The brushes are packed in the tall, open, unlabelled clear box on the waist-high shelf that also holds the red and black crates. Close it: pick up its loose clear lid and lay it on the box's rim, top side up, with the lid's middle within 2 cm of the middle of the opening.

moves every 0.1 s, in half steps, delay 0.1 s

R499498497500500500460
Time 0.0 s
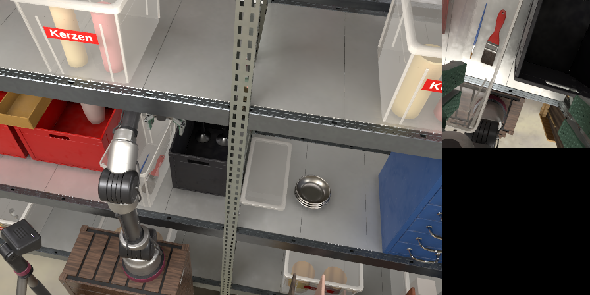C552 R451808512500600500598500480112

R504502491502502501460
R512510482503504502460
R526520462506508506500
R539532445507514507500
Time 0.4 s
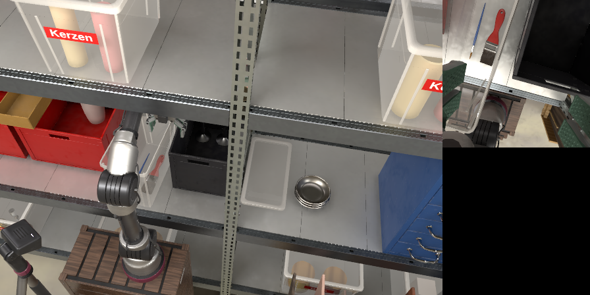C552 R453810510498600501598502479109

R549538427511520509460
R553538417513522509460
R553538410515522510460
R552538407513522509460
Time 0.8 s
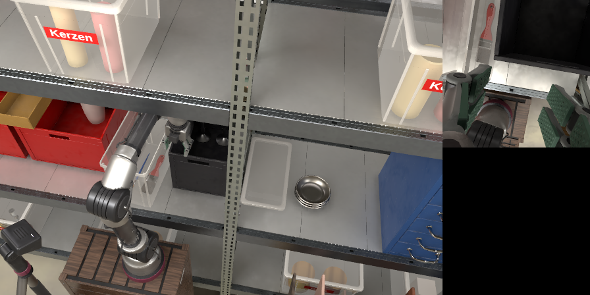C552 R463819495491599511593512466060

R551540406513524509460
R549540405514524507472
R549540405514526507500
R549540405513526506500
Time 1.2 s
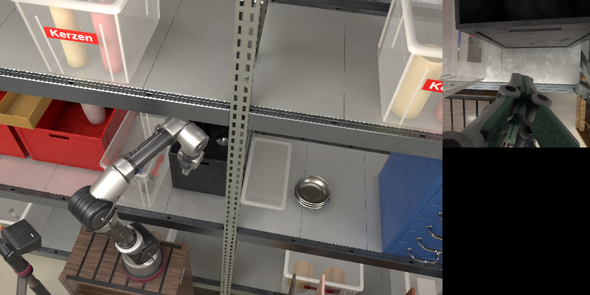C552 R474828476487596524585523453000

R549542405513526506500
R549544405514526507500
R551544409514526507500
R558546414513526509500
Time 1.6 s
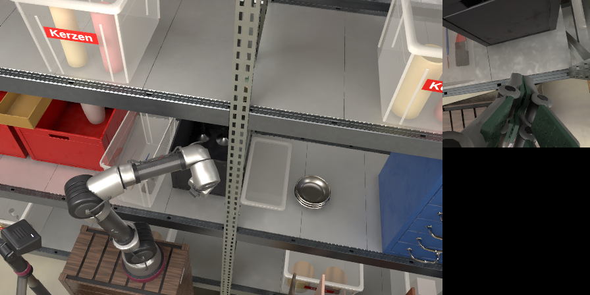C552 R484837457487592538573534441000

R564546418513526509500
R573548424513524509500
R579548435516524508500
R587550445516524508500
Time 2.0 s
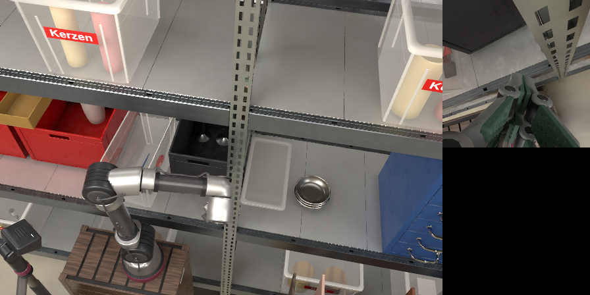C552 R498847441489586550559546434000

R593550458516524508500
R597550473519524508500
R599550489521524509500
R599550503522524507500
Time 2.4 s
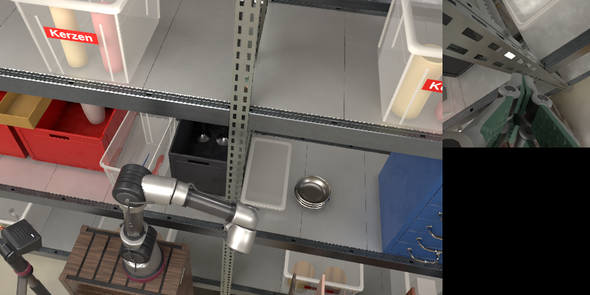C552 R517858434494577563544559432000

R596550521520524506500
R591550539520524506500
R582550557521524509500
R573548571521524509500
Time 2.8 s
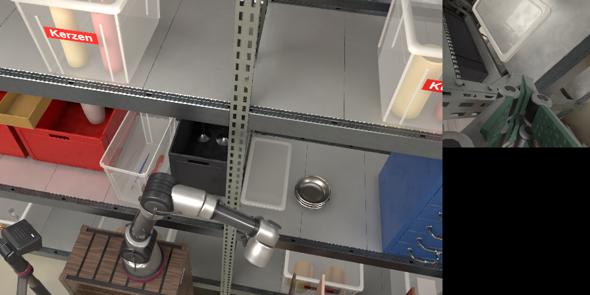C552 R537869439501567574529571435000

R565546579522524507500
R560544586522522507500
R555542590521522509500
R553542593521522509500
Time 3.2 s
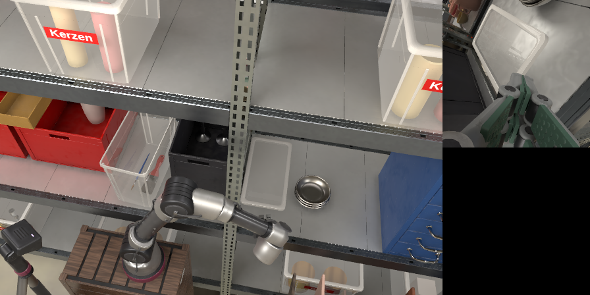C552 R551879455509556582514581443000

R549542593521522509500
R545542595521522509500
R535540595521524509500
R525538592521524509500
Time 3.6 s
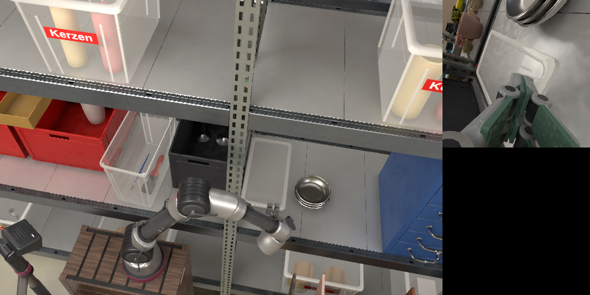C552 R562888475519545587500589454000

R512532575516520508500
R502522554511514505500
R496510531508508503500
R496504514
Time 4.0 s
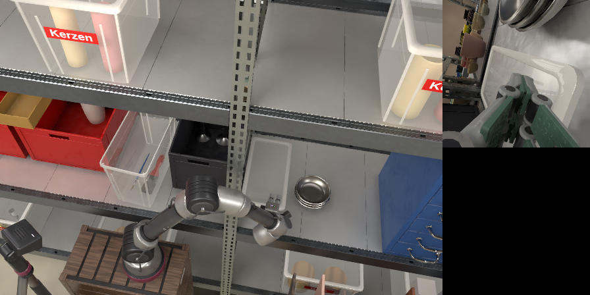C552 R565895488529538588490592463000

hold
R497496501500500500500
hold
R496502502
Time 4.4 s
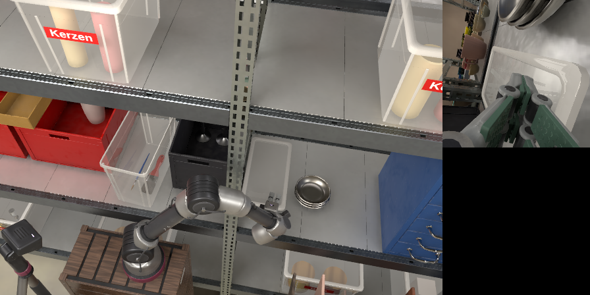C552 R564895489529537588489593464000

R497514505
R497522505
R495524504
R496518502
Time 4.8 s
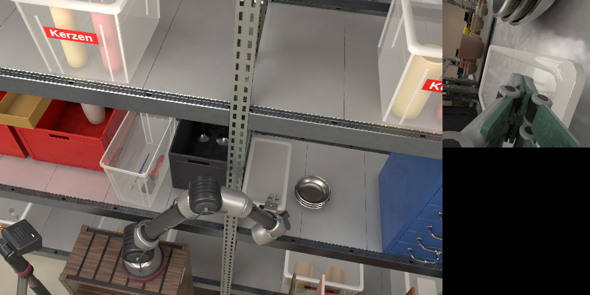C552 R564899490529537588489593464000

R497510501
R500504493
R505504482
R512504465
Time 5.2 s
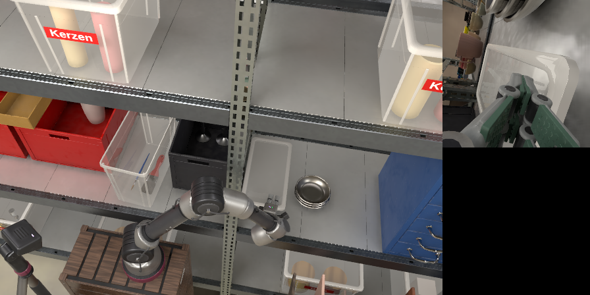C552 R564901490529537588489593465000

R514502450
R509502436
R498502427
R490502421
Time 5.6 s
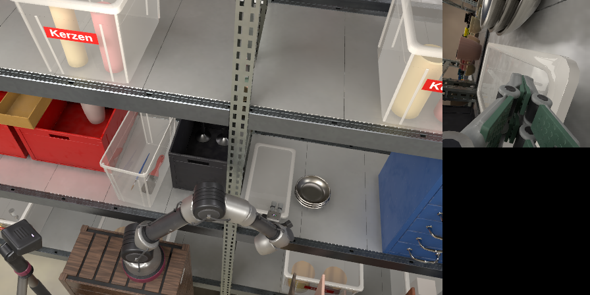C552 R567901479529537589489593465000

R486502421
R485502422
R483502421
R483502421
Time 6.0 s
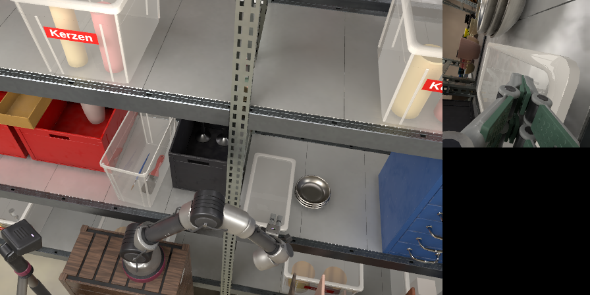C552 R564901464529536589489593465000

R483502421
R483502424
R485502430
R487502443
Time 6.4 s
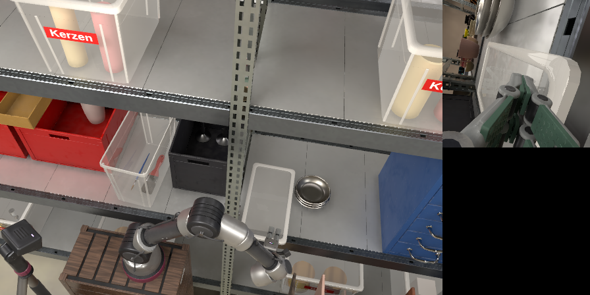C552 R561901449529536589489593465000

R490502457
R493502474
hold
hold
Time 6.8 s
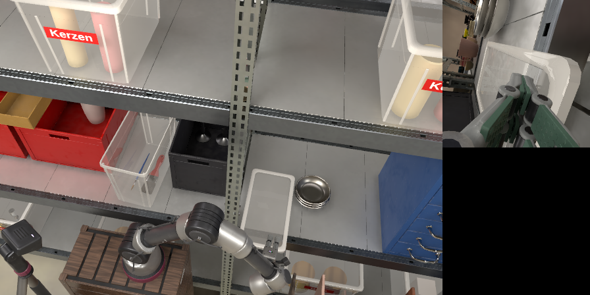C552 R560901441529536589489593465000

R497500498
R495490497
R492478494498498499540
R477466480504498498540
R461464464512496496540
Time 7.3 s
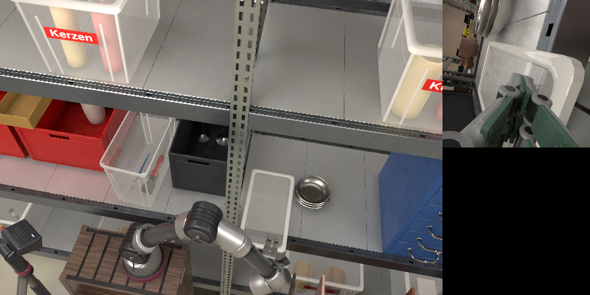C552 R559899441528537589489593465000

R441472451519494496540
R429486448525492495540
R422512458529492493540
R424538473530492491540
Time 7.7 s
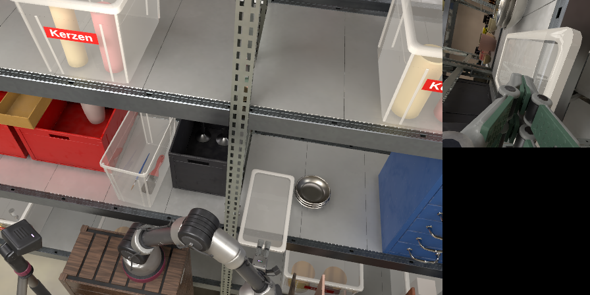C552 R547895431526523594494597478000

R431550488529492493540
R441548494525492495540
R455536499517494497535
R468524501511496498500
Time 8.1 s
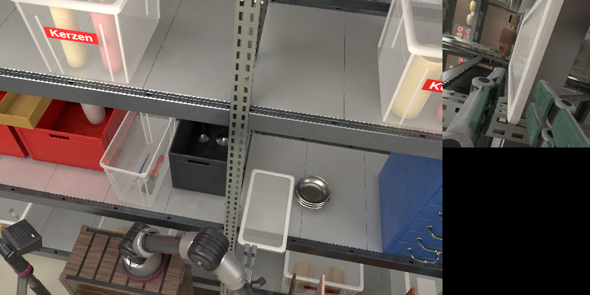C552 R534905429522504597499600496046

hold
R496502499503498499500
R498498499
hold
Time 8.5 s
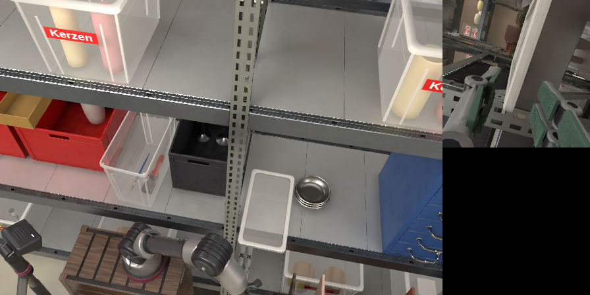C552 R531907430521500598500600500047

hold
hold
R497496498
hold
R497494498
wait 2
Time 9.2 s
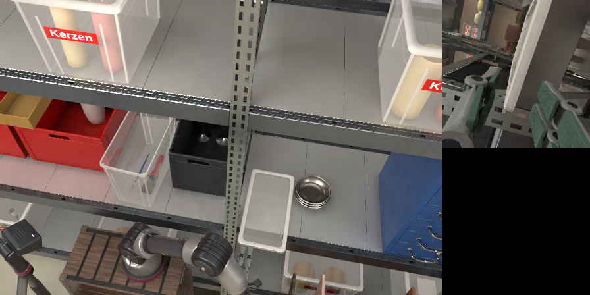C552 R531907429521500598500600500047

hold
R499498512
R501496527
R504496544
R505494549
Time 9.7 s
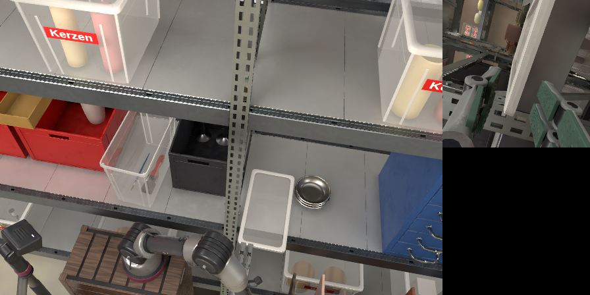C552 R531906433521500598500600500047

R506494545
R502494533
R501496517
hold
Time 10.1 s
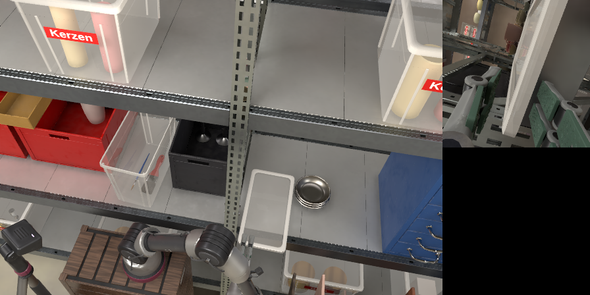C552 R533906442521500598500600500047

hold
R498498499500500500460
R498498499500500500460
R498496499500500500460
hold
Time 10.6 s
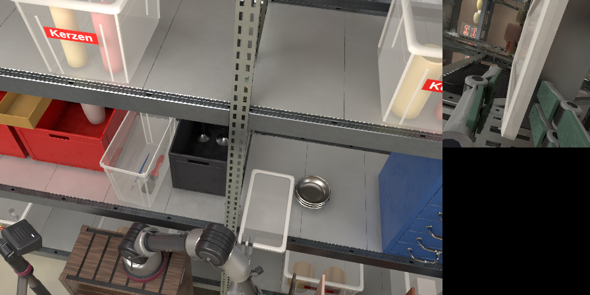C552 R533906442521500598500600500041

R497496498500500500469
hold
R498496499
R503494499501496498500
R507488500501492498500
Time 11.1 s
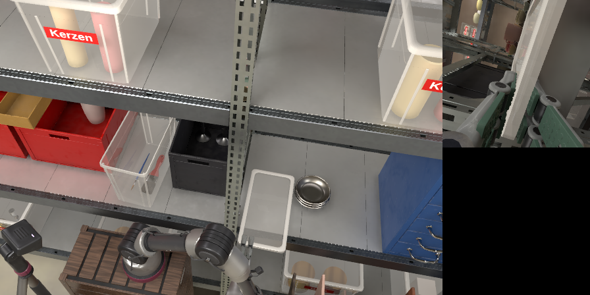C552 R533906442521500598499600500012

R514480500501486498500
R519470501501482498500
R514448500501488498500
R504432501
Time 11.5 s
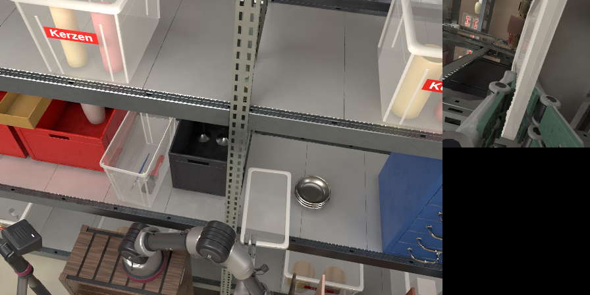C552 R536903442511501599500600499012

R498428499503500499500
R498438499
R498454499
R497468498
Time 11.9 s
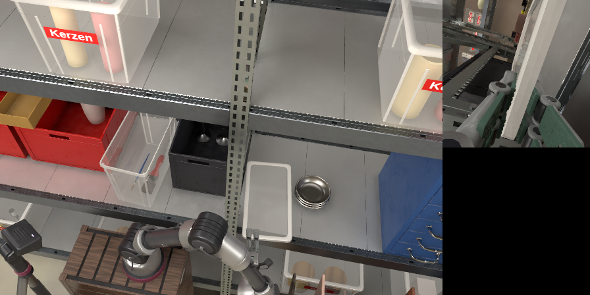C552 R537890443509501600500600499012

R497480498
hold
hold
hold
